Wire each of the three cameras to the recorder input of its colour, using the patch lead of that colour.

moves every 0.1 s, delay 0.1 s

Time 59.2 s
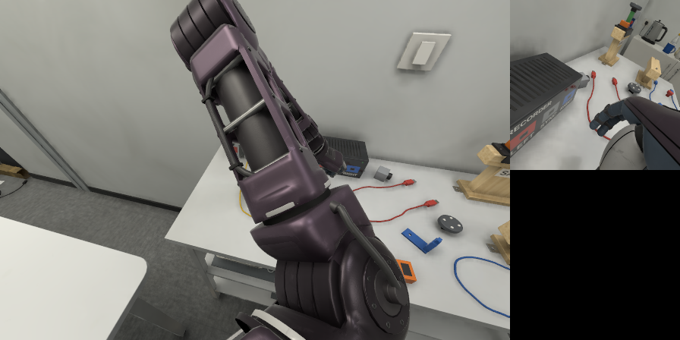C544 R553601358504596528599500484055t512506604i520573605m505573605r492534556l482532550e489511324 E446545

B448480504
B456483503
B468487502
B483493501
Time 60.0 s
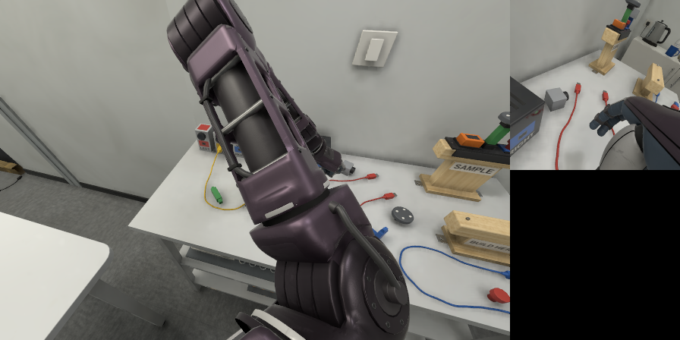C544 R552601358504596528599500485055t512506604i520573605m505573605r492534556l482532550e488511323 E446545

hold
hold
hold
hold
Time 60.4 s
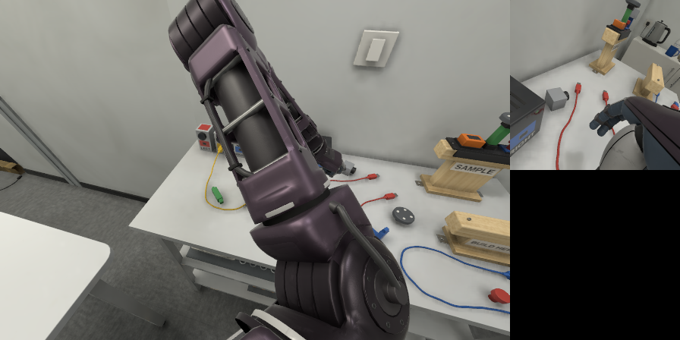C544 R553601358504596528599500485055t512506604i520573605m505573605r492534556l482532550e488511324 E446545

R506500498500505500500
R515500496500510500500
R529500495500520500500
R540500494500527500500
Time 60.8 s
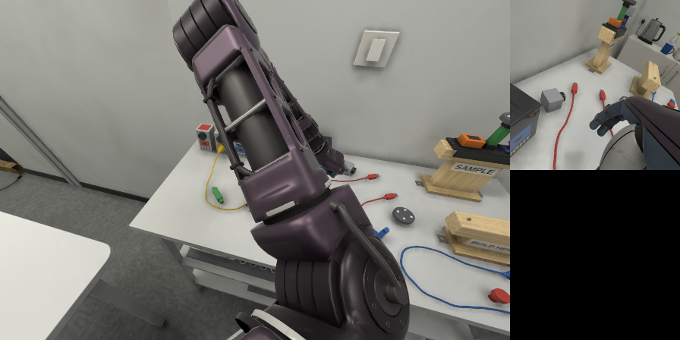C544 R555601358506596528598500479055t512506604i520573605m505573605r492534556l482532550e490511325 E446545

R549501499500533500500
R553502506500535500500
R555502517500536499500
R556503525500535499500
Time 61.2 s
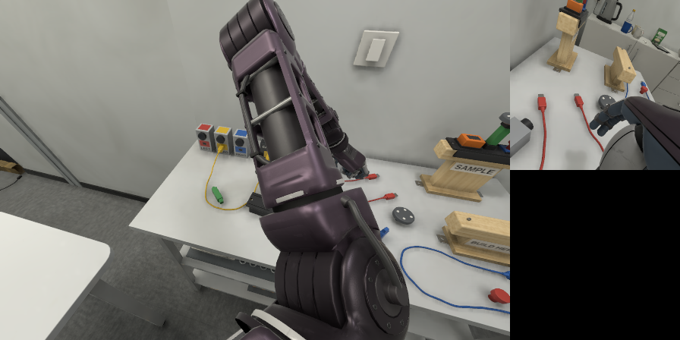C544 R573602357516596523582500442055t512506604i520573605m505573605r492534556l482532550e504515332 E446545

R549508526500530500500
R540513521501524500500
R525515513501516500500
R513513506501509499500
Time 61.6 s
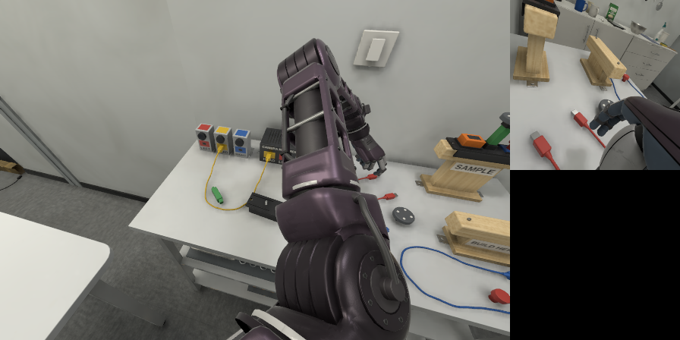C545 R592605366524596514551500414055t512506604i520573605m505573605r492534556l482532550e526529339 E446545

R504507502
hold
hold
hold
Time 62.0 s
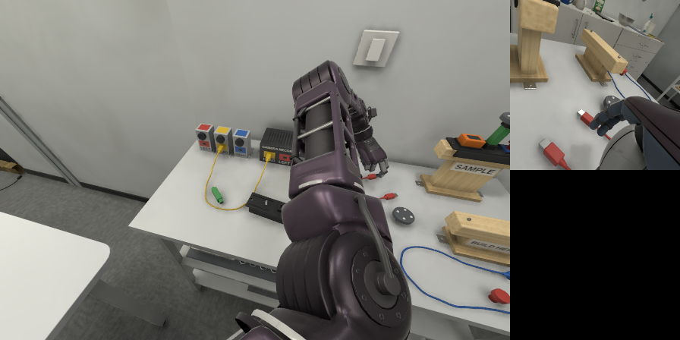C544 R596609368526596513544500410055t512506604i520573605m505573605r492534556l482532550e531536340 E446545

hold
hold
hold
R498499499
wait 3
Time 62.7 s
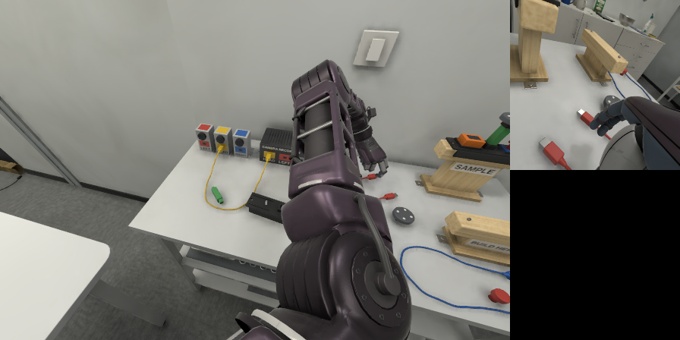C544 R595609368526596513544500410055t512506604i520573605m505573605r492534556l482532550e531535340 E446545

R504503501500502500500t500506500i500496500m500495500
R509507504500504500500
R514514506500505500500t500506500i500496500m500495500
R515517506500506500500t500505500i500495500m500495500
R513519505500505500500t500504500i500495500m500495500
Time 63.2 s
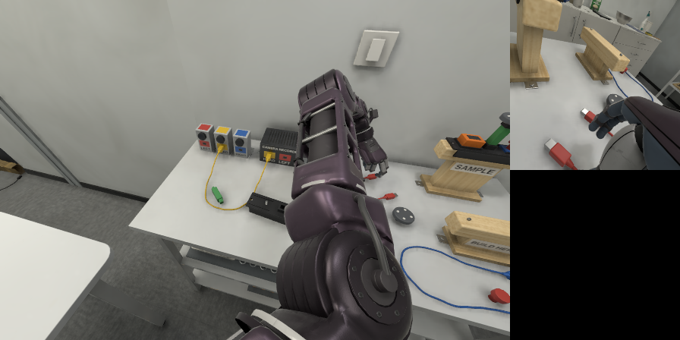C544 R598611370526596511540500409045t512511604i520569605m505569605r492534556l482532550e536541340 E446545

R511519503500504500500t500504500i500495500m500495500
R507519502500503500500t500504500i500494500m500495500
R504516500i500495500m500495500e512530494
R501512499t500504500i500494500m500495500e505521496
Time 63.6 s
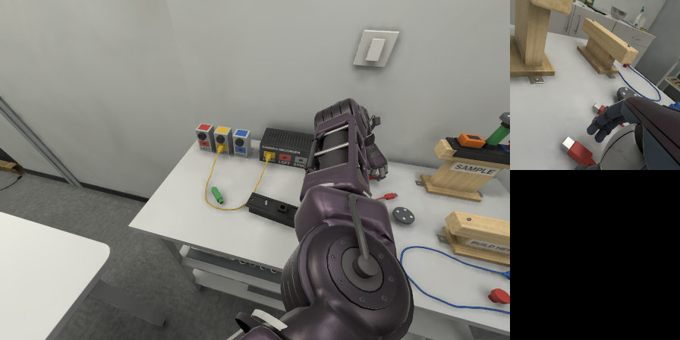C544 R603619372527596509535499406034t513516604i520563606m505563605r492534556l482532550e545553338 E446545

R499508498i500494500m500495500e501513498
Rt500504500i500494500m500495500e501508499
R498501498t500504500i500494500m500495500
R498501499t500504500i500494500m500495500
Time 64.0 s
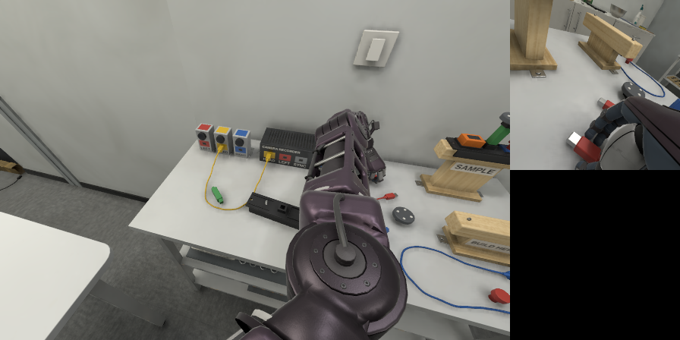C544 R604623372527596509534499406024t513520604i520555606m505556605r492534556l482532550e546559337 E446545

Rt500504500i500494500m500495500
Rt500504500i500494499m500496500
Rt500499500i500498499m500496500
Rt500499500m500496501
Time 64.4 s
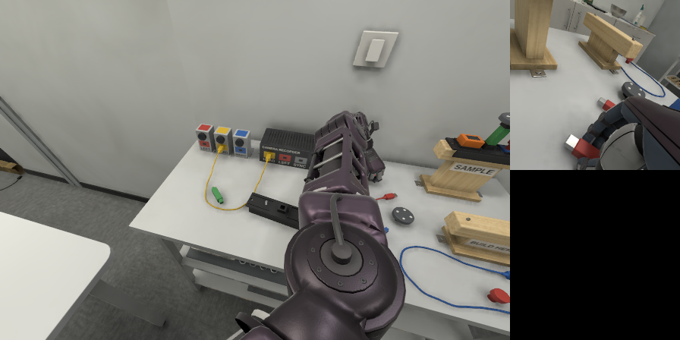C544 R604623372527596509534499406014t513523605i520550606m505551605r492534556l482532550e546560337 E446545

hold
Rt500506499i499498500m500501500
Rt501513497i499495499m499499499r500500498l500501498
R498499499t501517495i499493498m499497498l501500498
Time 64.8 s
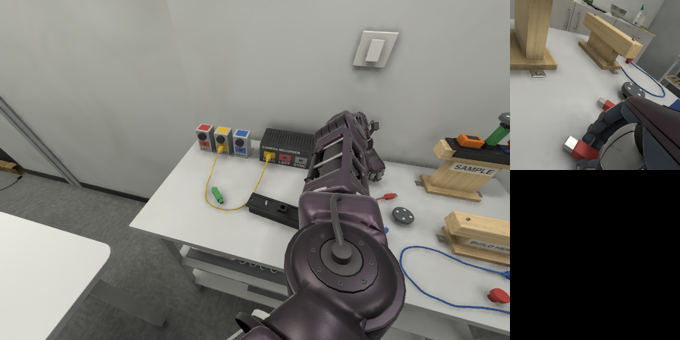C544 R604623372527596509534499406014t513522605i520549605m506548605r492534556l482532550e546560337 E446545

R498494499i499492497m499495498r500500497l501500498
R498485499t502515496i498491497m500493498l501500498e491490503
R499473498500499500500t502510498i498493498m500495498r500500498
R498461498501498500500r500500498l500500498
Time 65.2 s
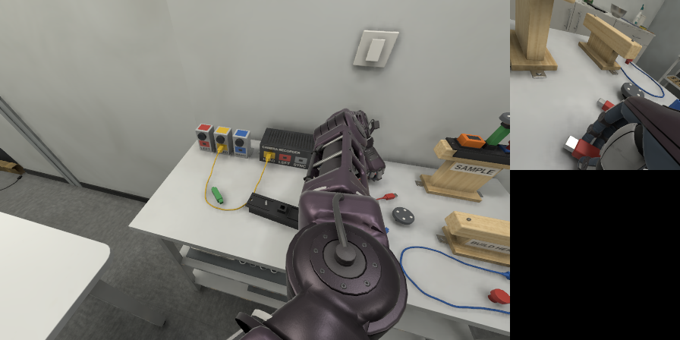C544 R603621372527596509534499406012t512525604i520549605m505549605r492534553l483533548e545558338 E446545

R498451498501496500500r500500498l500500498
R498444498500495499500t502513496r500500498
R498443497500494499500t502514496i499493497m500495498r500500498l500500498
R498451498500495499500t502516495i499492497m500494497r500500498
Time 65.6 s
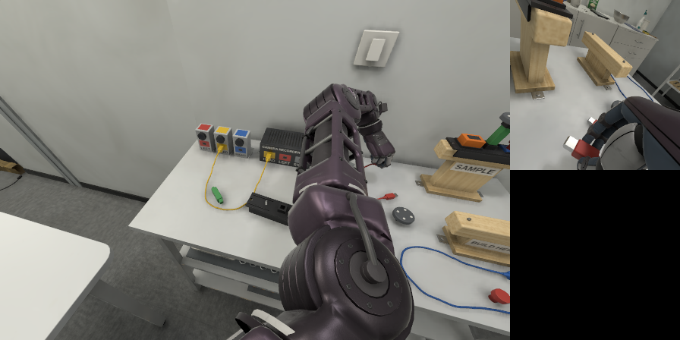C544 R603604372526596511539501408012t512524605i520548606m505549605r492533551l482533545e537544340 E446545

R499464498500496500500r500501498l500501498
R499479499
R500491499
R499497499
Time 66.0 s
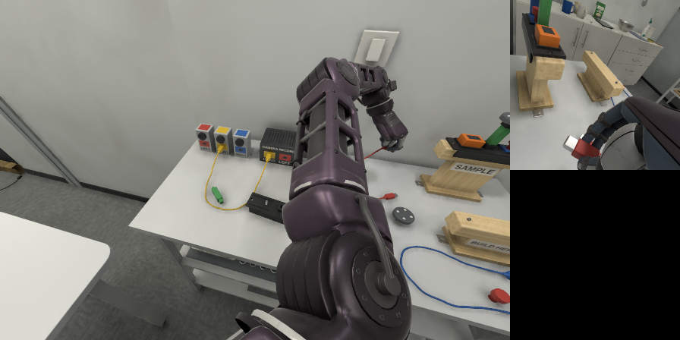C544 R603589372525596513544501410011t512525604i520548605m506549605r492534548l482534543e533534340 E446545

Rt502510497i498494498m499496498r500501499l500501499
hold
B501500500
Rr499501499 B507503500
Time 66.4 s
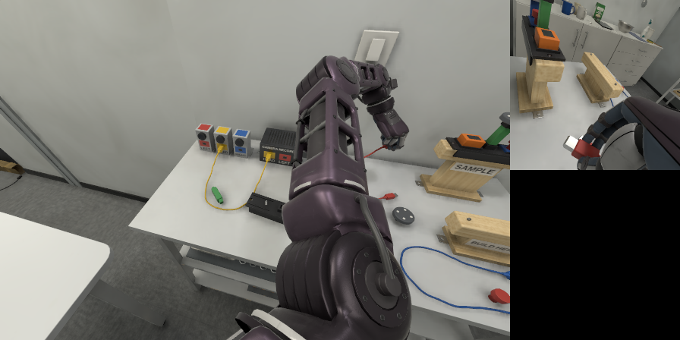C544 R603588372525596513544501410012t512524604i520548606m505549605r492535547l482535543e533534340 E446545

B517507500
B530512499
B542516499
B551519499
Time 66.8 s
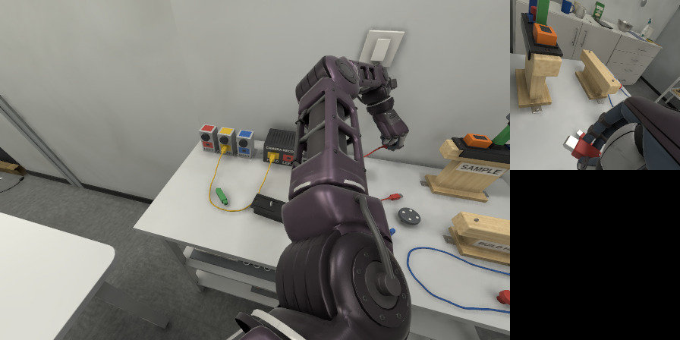C544 R602589372525596513544501410012t513524604i520549606m505549605r491536547l482535542e531534340 E446545

B557522500
B561524500
B561524499
B560523499
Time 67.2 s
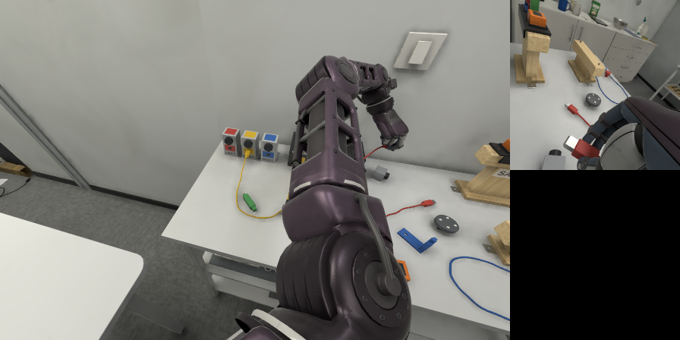C545 R603589372525596513544500410012t513524604i520549606m505549605r491536547l482535542e533534339 E446545

B554521499
B547518500
B536514499
R502500497500500500500 B525510500
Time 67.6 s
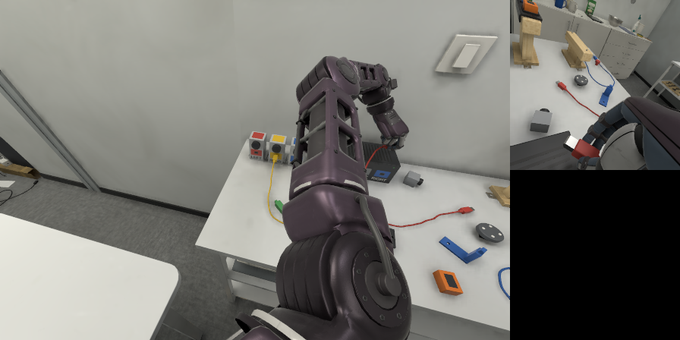C545 R603588372526596513544500410012t512524604i520549606m505549605r491536547l482535542e534534339 E446545

Rt501510497 B513505500
hold
hold
hold
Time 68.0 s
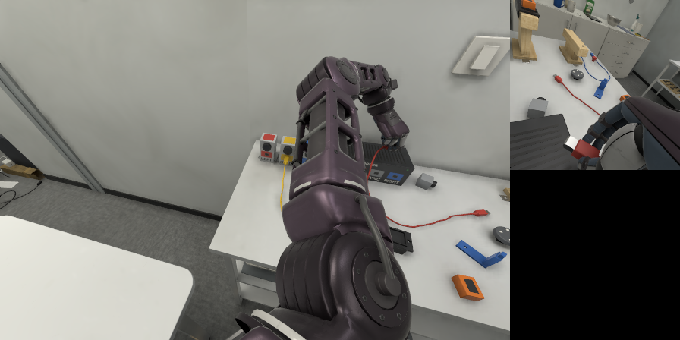C545 R603589371526596512544500410012t512524604i520548606m505549605r491536547l482535542e534534339 E446545

hold
hold
hold
hold
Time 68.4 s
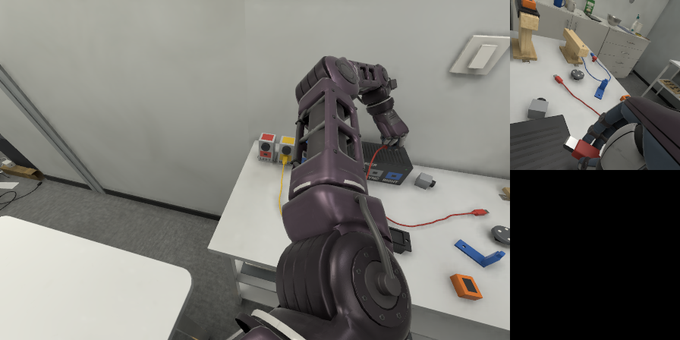C544 R603589371526596513544500410012t512524604i520548606m505549605r491536547l482535542e533534340 E446545

hold
E488498
E464494
E436489
E420486
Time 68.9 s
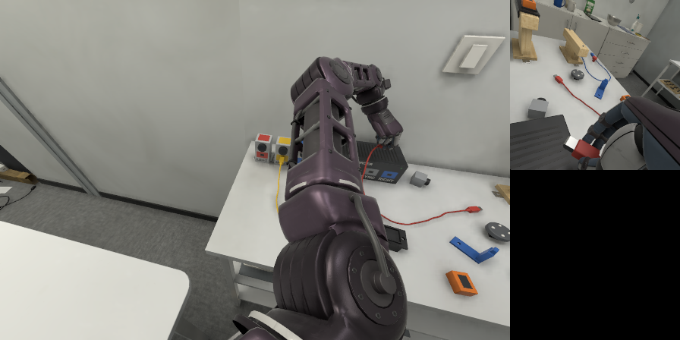C544 R597589375525596514547500412012t512524604i520548606m505549605r491536547l482535542e528534341 E444544

E427487
E452492
hold
hold
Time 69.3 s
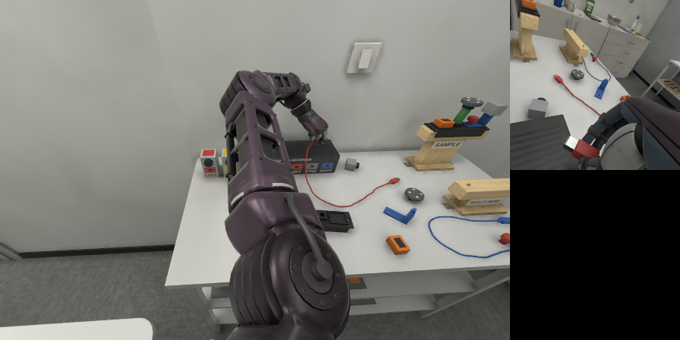C541 R550590396520596520571500430012t512524604i520548606m505549605r491536547l482535542e495535343 E427541

hold
hold
hold
hold
R492499493501497499500
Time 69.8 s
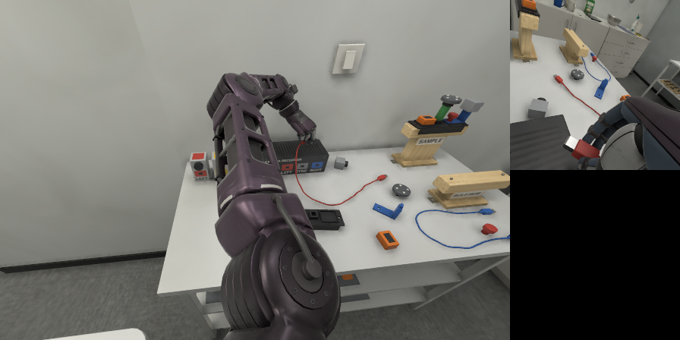C541 R545590397519596521573500432012t512524604i520548606m505549605r491536547l482535542e491535343 E425541

R482499486502493499500
R465499475503487498500
R452499466503482497500t501511498i499492497m500495498
R443499459504478497500t501513497m500494497
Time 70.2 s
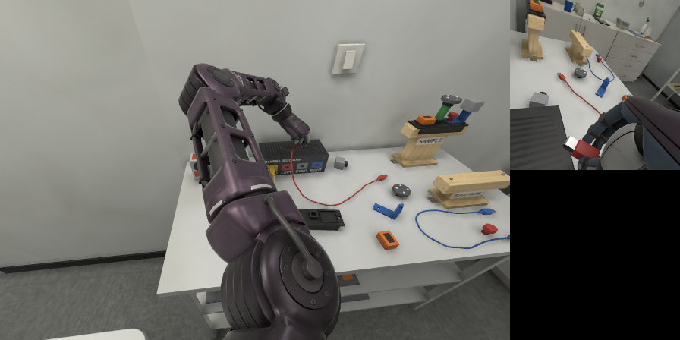C541 R536590392518595526581501441012t512524604i520548606m505549605r491536547l482535542e480530338 E425541

R441499456505476497500t501515496i499491496
R440500457505476497500t502515496
R440502460505476498500t503515496
R437505469506476498500m499493497
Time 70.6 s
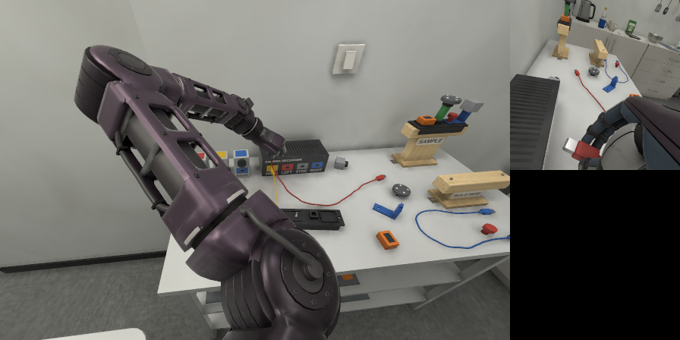C541 R513590377512592538595500469011t511524605i521547605m506549605r491536547l482535542e456520318 E425541

R435507478506475499500
R432510486506474500500
R432512491506474501500
R434515494506475501500e484508467
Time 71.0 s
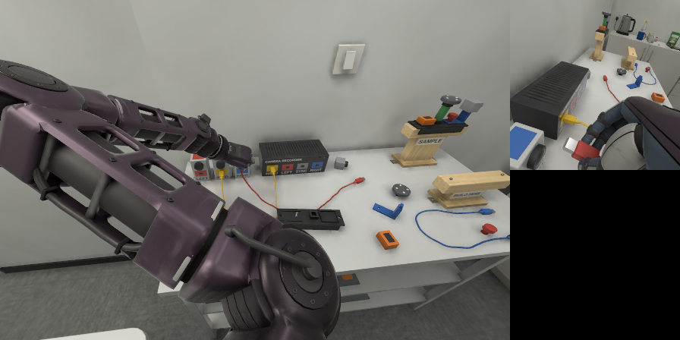C541 R488593369499588547600500503011t511524605i521547605m505549605r491536547l482535542e442519297 E425541

R437517496506476501500t504516496e488509475
R446524499504480501500e490515486
R456530502503485502500t504514496i498494498m500494497e491522496
R468536506501490501500t504516495i498493497e492528505
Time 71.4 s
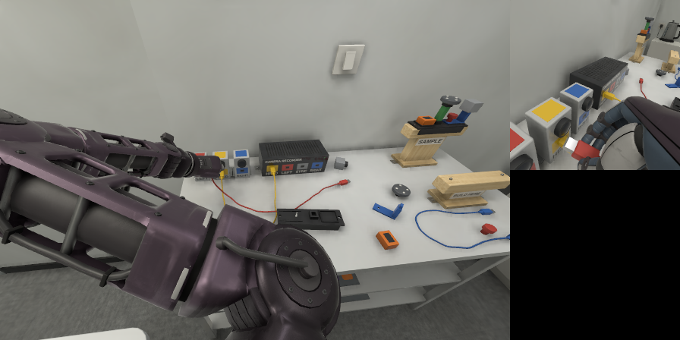C541 R464601368484585550595499532011t511524605i521547605m505548605r491536547l482535542e437524286 E425541

R475537508500493501500e494529510
R483531506500495500500i498492497e496525510
R489521504
R495509501500498501500t503513496i498492497m499495497
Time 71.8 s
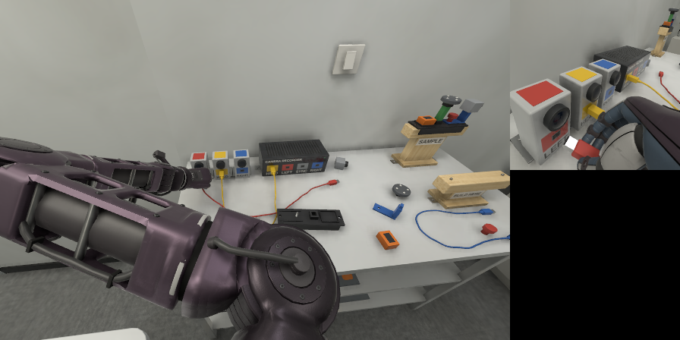C541 R455614371479584549591500541011t512524605i520548605m505549604r491536547l482535542e434534288 E425541

R499503500500499501500t503510497i498493497m500496498
R501499499
hold
Ri499494498
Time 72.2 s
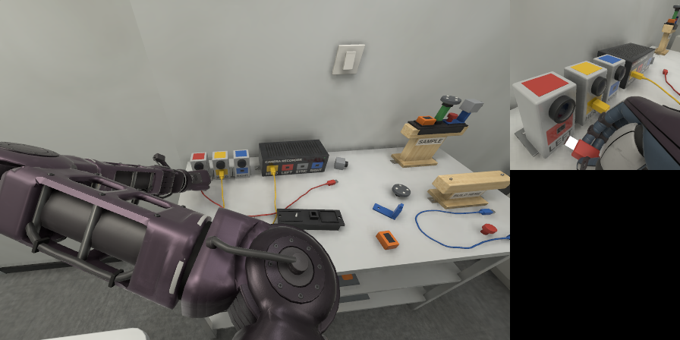C541 R454616371477584549591500542012t513524605i520548605m506548604r491536547l482535542e434537289 E425541

hold
hold
R502499499
hold
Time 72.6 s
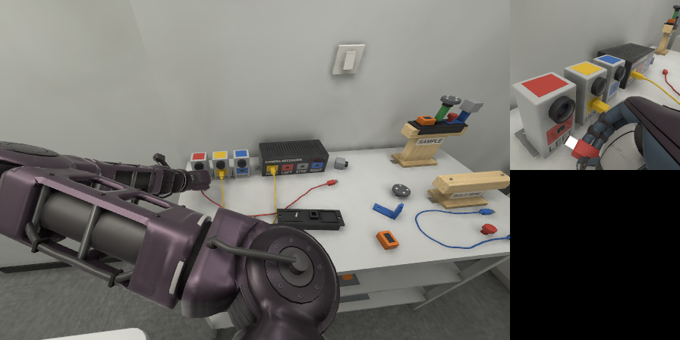C541 R454616371477584549591500542012t513524605i520548605m506548604r491536547l482535542e434536289 E425541

hold
hold
R502502503502500499500
R504504507504500498500
R504505510
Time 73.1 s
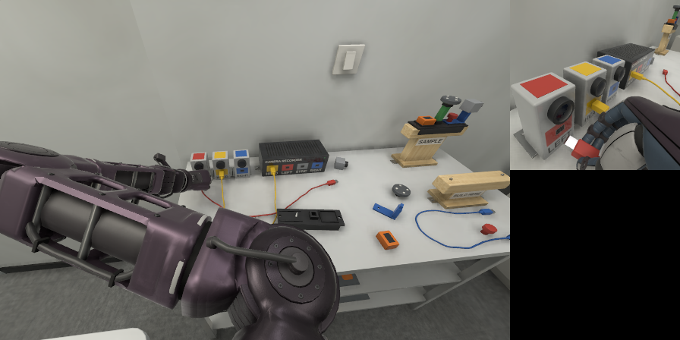C541 R454616372478584549591500542012t513524605i520548605m506548604r491536547l482535542e434537289 E425541

R504503510
R502501509
R502500506t501511498
R501500503
